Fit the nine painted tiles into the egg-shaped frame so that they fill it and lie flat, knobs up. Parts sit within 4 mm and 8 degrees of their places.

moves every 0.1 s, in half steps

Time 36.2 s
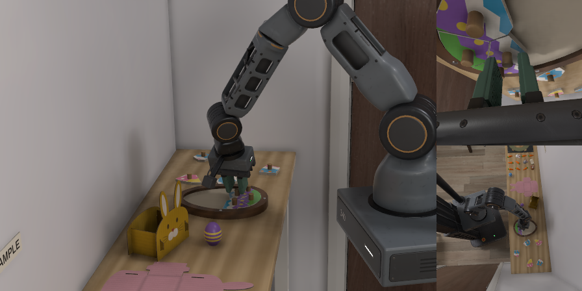C518 R503661654514593533407501536022e544548618

R483436555500502500500
R478452589498502500500
R478480609498502500500
R481514612498504500500
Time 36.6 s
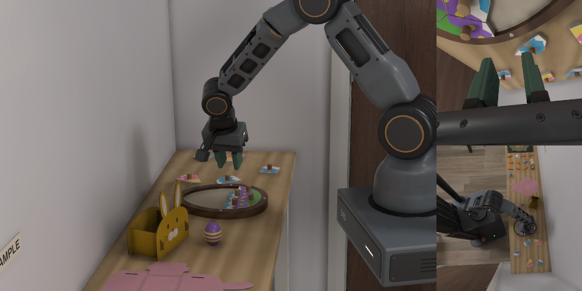C518 R499652670514594532407501537030e546548624

R487536599
R493542565
R497536531
R500522508
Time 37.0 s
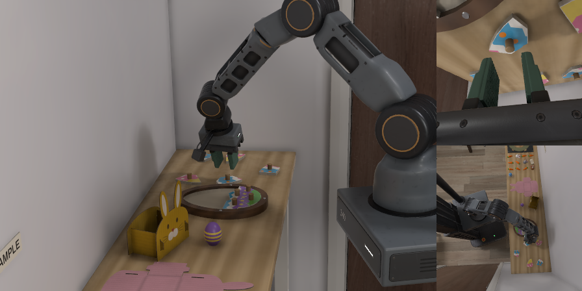C518 R497659684514594531408501539030e542556633

hold
hold
hold
R501512504
